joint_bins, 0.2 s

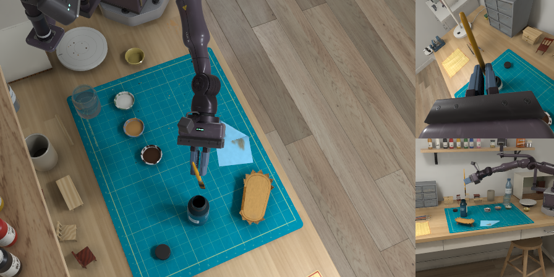R joints 35 68 -32 42 -19 20 64, 445 -575 279, 26 -86 -44, -97 -22 -13, 8. Camera 572 -948 1321, -12 39 -91, 93 36 3

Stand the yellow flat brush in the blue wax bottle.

131 131 129 126 121 114 115 1
